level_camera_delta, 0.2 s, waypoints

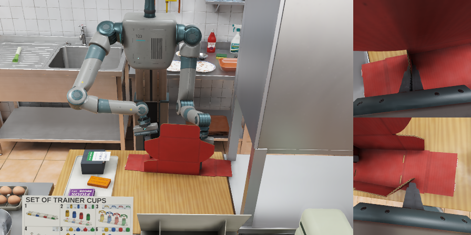R -101 1238 1617, 21 93 -28, -97 24 6, 0. L 162 1246 1522, -3 95 -30, -100 0 10, 3. Base. Camera 1264, 2 53 85, 100 -3 0

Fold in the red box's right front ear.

R532501466507499503501 L499510501501502500501 B500500500
